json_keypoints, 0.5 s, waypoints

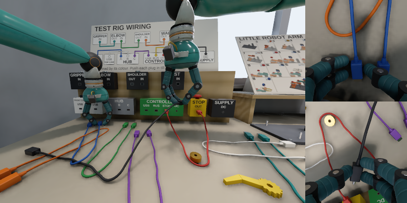R 463 -144 129, 8 -8 -99, 67 75 0, 9, tips 0 -13 145, 12 13 146, -12 12 146. L 632 138 18, 11 -1 -99, -12 99 -2, 20, tips 0 19 146, 12 -18 146, -12 -18 146. Base. Head -9 9. Camera 187 -15 171, 97 -16 -16, -16 -99 0
{"right": {"points": [452.7, -134.2, 248.6, 453.0, -154.5, 129.5, 472.2, -133.0, 129.4], "thumb": [0.0, -12.9, 144.5], "index": [11.5, 13.5, 145.7], "middle": [-11.5, 12.4, 146.0]}, "left": {"points": [617.8, 139.4, 136.9, 629.1, 158.3, 17.2, 634.0, 118.3, 18.2], "thumb": [0.0, 19.1, 145.5], "index": [11.5, -18.3, 146.1], "middle": [-11.5, -18.3, 146.3]}, "base": [0.0, 0.0, 0.000], "head": [-0.164, 0.161]}

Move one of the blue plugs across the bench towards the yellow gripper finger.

{"right": {"points": [452.9, -134.2, 248.7, 456.2, -151.2, 129.5, 469.5, -136.3, 129.4], "thumb": [0.0, 5.0, 136.2], "index": [11.5, 0.0, 139.7], "middle": [-11.5, -1.7, 140.0]}, "left": {"points": [617.8, 139.5, 135.9, 629.8, 152.3, 16.4, 633.3, 124.2, 17.1], "thumb": [0.0, 11.7, 145.6], "index": [11.5, -12.1, 146.2], "middle": [-11.5, -11.0, 146.4]}, "base": [0.0, -0.1, 0.000]}
